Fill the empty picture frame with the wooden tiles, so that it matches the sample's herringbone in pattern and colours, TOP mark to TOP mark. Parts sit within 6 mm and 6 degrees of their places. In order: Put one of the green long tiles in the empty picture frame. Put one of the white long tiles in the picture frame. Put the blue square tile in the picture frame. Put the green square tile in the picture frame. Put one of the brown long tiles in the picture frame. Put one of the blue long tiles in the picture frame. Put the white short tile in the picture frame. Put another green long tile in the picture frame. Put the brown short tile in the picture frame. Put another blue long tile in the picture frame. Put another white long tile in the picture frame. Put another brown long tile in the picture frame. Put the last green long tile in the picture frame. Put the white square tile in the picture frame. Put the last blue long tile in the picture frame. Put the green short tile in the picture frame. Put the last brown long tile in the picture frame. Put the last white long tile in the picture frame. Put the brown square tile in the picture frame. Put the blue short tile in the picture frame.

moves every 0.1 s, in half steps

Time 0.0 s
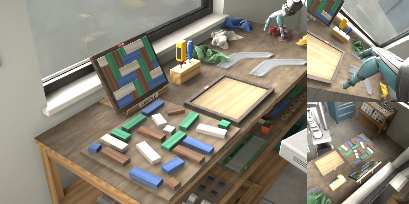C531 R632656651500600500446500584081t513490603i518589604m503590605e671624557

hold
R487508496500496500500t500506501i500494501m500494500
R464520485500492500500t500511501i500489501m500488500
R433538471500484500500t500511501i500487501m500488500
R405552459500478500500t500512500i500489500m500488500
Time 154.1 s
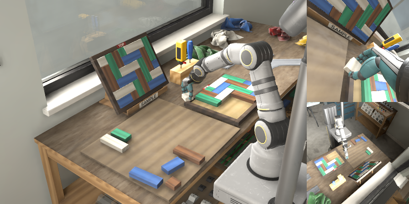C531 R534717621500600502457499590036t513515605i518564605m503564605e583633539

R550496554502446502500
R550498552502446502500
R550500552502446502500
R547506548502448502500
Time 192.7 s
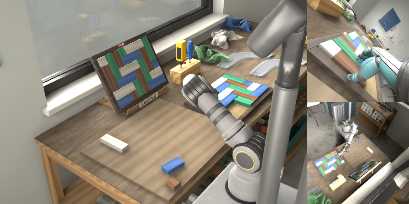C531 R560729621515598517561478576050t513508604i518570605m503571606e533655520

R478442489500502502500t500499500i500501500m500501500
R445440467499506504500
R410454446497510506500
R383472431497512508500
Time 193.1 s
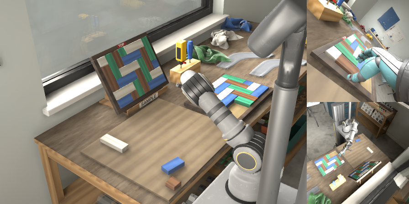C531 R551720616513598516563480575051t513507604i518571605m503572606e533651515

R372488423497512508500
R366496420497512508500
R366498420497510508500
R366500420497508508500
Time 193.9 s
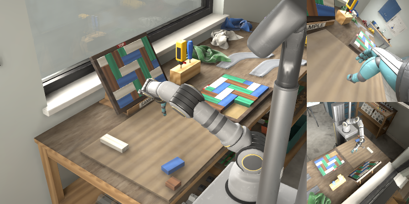C531 R509719591504599513571488569052t513507604i518571605m503572606e522651498

R366500420495498509500
R366500420497496510500
R366500420497496510500
R366500420497494510500
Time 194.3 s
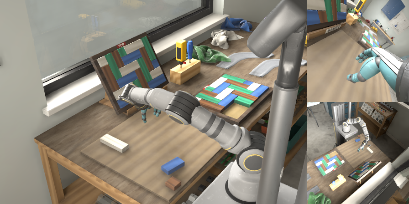C531 R488719578499599512571492570052t513507604i518571605m503572606e519654493

R366500422497492510500
R366500422497488510500
R368502421497488510500
R368504421497486510500
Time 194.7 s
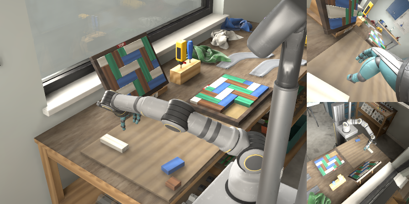C531 R467719566493599511567497574052t513507604i518571605m503572606e515660491

R386518433497488508500
R416540449497490506500
R451546470
R478534487
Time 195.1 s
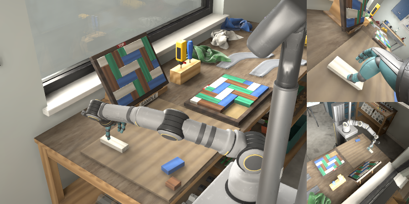C531 R453725557490599509563499577052t513507604i518571605m503572606e512669492

R492516497
R498506500
hold
hold
hold
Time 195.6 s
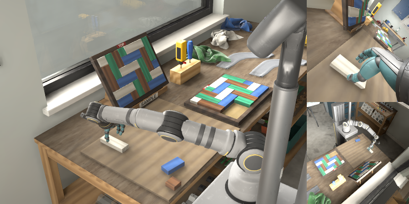C531 R453726557489599509563500578052t513507604i518571605m503572606e511671492

hold
hold
R502498502
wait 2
R504510497500498500500
R505524495
R505532493
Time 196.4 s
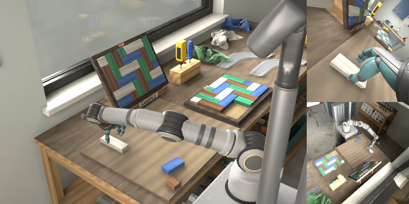C531 R453728557489599509563500578052t513507604i518571605m503572606e511670492

R503534495t500503500i500497500m500497500
R502526498t500509500i500492500m500491500
R500516500t500502500i500497500m500497500
R500508502t500506500i500497500m500498499
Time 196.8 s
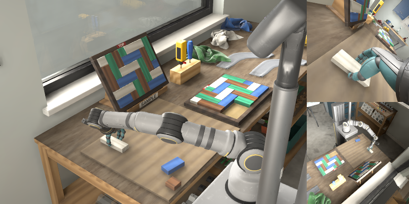C531 R453732556489599509562500578042t513512604i518566605m503566606e511671491

Rt500511499i500494499m500497499
Rt501515498i500491499m500495499
hold
Rt501513498i500491499m500495499
hold
R502494502
R500472500
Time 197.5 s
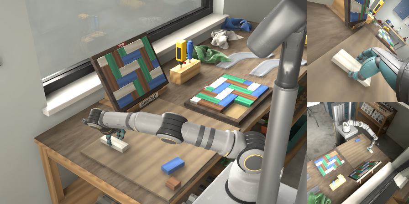C531 R453732556489599509562500578037t513515605i518564605m503565605e511671491

R505444503500498500500
R518416514500492500500
R536404527500482500500
R561424546500468500500
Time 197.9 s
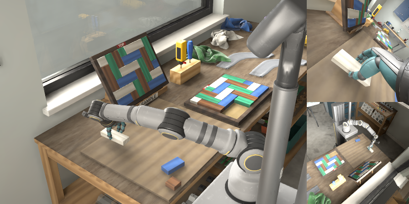C531 R455722558489599508560500580037t513515605i518564605m503565605e513665490

R581454559498458500500
R596482567498450500500
R603494571498448500500
R607498572500446500500
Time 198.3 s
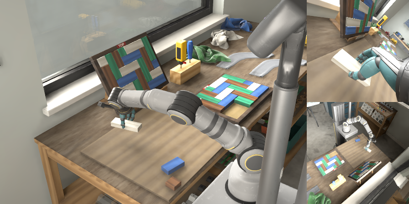C531 R468717568487599504539501592037t513515605i518564605m503565605e521649488

R609498572500446500500
R615500571502446500500
R619498572504446499500
R625500572504446499500
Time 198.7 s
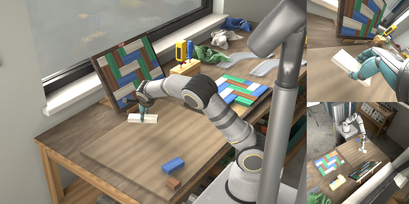C531 R485717579486599501510501599037t513515605i518564605m503565605e533638493

R631498571504448501500
R632498566506450501500
R632496565508452501500
R631496559510454501500e621484558
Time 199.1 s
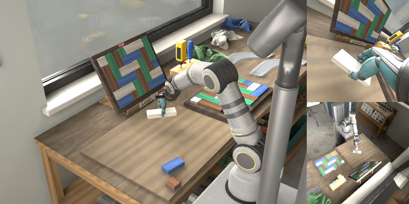C531 R505717589486599499482499598037t513515605i518564605m503565605e550632504

R631494557510458501500e622492552
R635494554510460503500e624502548
R641496553511460505500e629512545
R647496552513458506500e631520540
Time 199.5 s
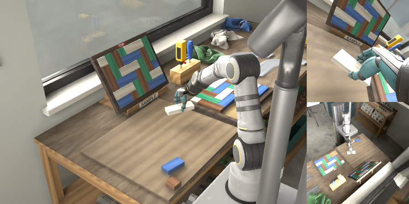C531 R526717597485599500461494592037t513515605i518564605m503565605e569632512

R651494552515460508500e628530535
R652494550516462510500
R654496547516464510500
R655498543514464510500
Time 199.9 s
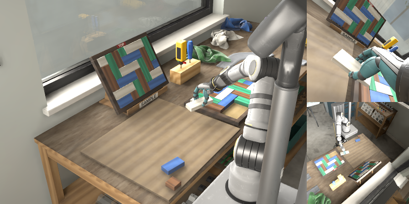C531 R549717605480598504443485581037t513515605i518564605m503565605e588636517

R657500539514466510500
R655500537514468512500
R655502537514470512500
R635516530512474512500
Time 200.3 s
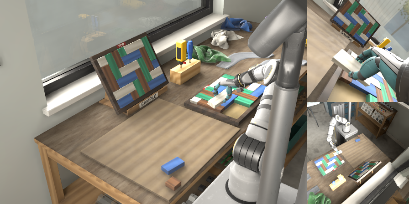C531 R572716611473596507431476568037t513515605i518564605m503565605e601646521

R602536522507480509500
R562544512
R529534506502494502500
hold
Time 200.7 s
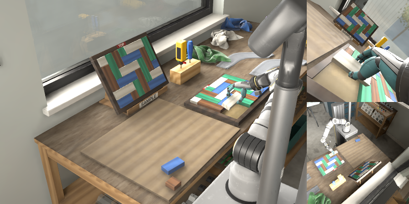C531 R586722614469595507426471561037t513515605i518564605m503565605e608657526

hold
hold
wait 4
R496498501
hold
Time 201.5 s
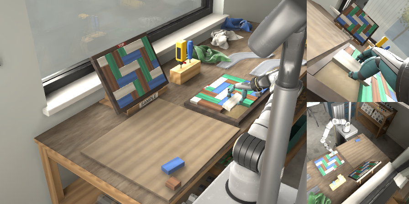C531 R586723614469595508426470560037t513515605i518564605m503565605e608657526

hold
R496514499500500502500t502514497i499491498
R496530499500502502500
R496540499
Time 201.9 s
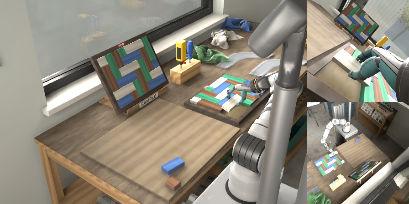C531 R585725614468594508426470561036t513516604i518564605m503565605e608658526

R496538501
R498530500
R498522500t501510498i500493499m500496499
Rt500503500i500498500m500499500
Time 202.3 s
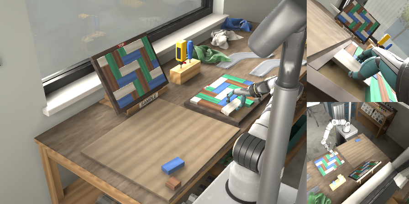C531 R585730614468594508427470561037t514515604i518564605m503565605e609661527

R498508500t500499500i500501500m500501500
R496502503t500499500i500501500m500502500
R495500505t500499500i500502500m500502500
R491498507t500498500i500502500m500503500
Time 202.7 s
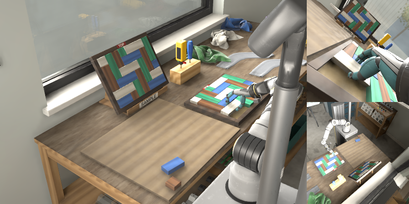C531 R585730615468594508427470561041t514513605i518566605m503567605e609661527

R487500510t500494500i500505500m500505500
R485500510i500504500m500503500
R486500512t499497500
R487498510
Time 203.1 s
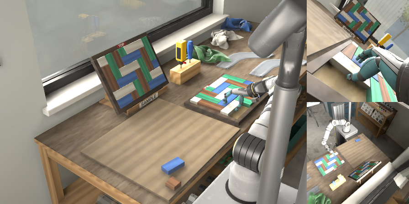C531 R583730616468594508427470561050t513508605i518570605m503570605e608662528

R493498505
hold
hold
R500474498
R499448492500498500500t500501500i500501500m500502500
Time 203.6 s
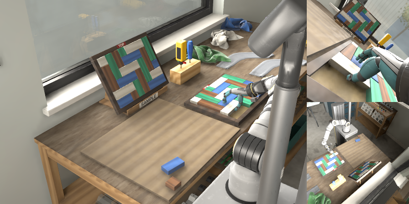C531 R582730616468594508427470561051t513507605i518570605m503570605e608662529

R482434470500486498500
R458438445497472496500
R436458420495458495500
R425476407495452495500
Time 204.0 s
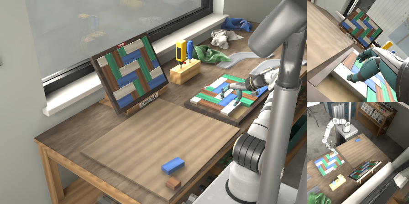C531 R578720610469595504420471553052t513507605i518571605m503572605e606654525

R419490398495448493500
R417496394497446492500
R416498388497444492500
R415500385497444490500
